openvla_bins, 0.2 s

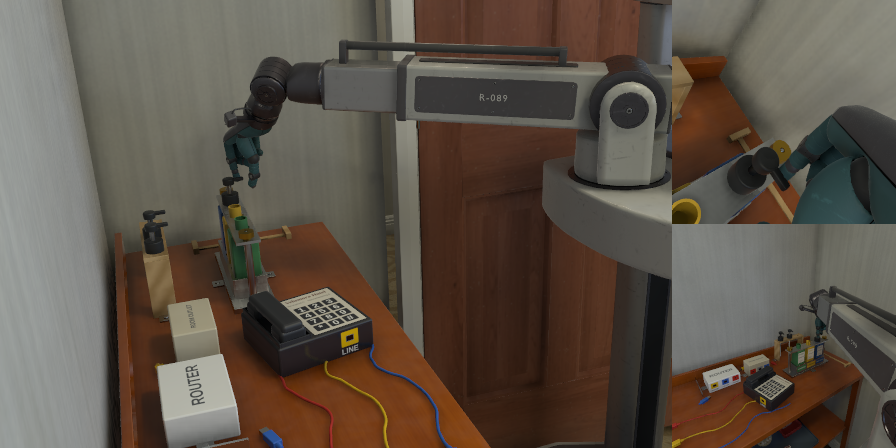R -181 -91 1540, 7 93 37, -63 -25 74, 19, tips 15 20 122, 16 72 123, 6 36 86, -8 32 78, -18 32 70. Base. Camera 666, -7 -93 -37

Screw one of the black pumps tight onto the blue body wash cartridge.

126 120 128 128 128 128 26 128 125 128 127 133 130 128 128 128 128 128 128 128 128 128 128 128 128
